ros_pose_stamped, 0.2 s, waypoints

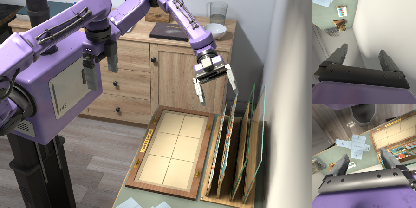R 290 -45 504, 0 0 -100, 0 100 0, 94. L 580 137 415, 56 -75 -36, 81 39 45, 94. Base. Camera 837 -778 1068, -37 72 -59, 89 45 -1
right_pose: {position: {x: 0.2901, y: -0.0446, z: 0.5039}, orientation: {x: 0.000, y: 1.000, z: 0.000, w: 0.000}}
right_gripper: {position: 0.0940}
left_pose: {position: {x: 0.5796, y: 0.1367, z: 0.4152}, orientation: {x: 0.541, y: 0.623, z: -0.120, w: 0.552}}
left_gripper: {position: 0.0940}
base: {forward: 0.0000, left: 0.0000, turn_left: 0.000}

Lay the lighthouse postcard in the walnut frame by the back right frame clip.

right_pose: {position: {x: 0.2904, y: -0.0444, z: 0.5040}, orientation: {x: 0.000, y: 1.000, z: 0.000, w: 0.000}}
left_pose: {position: {x: 0.5937, y: 0.1840, z: 0.3649}, orientation: {x: 0.590, y: 0.645, z: -0.110, w: 0.473}}
base: {forward: -0.0002, left: 0.0000, turn_left: 0.000}
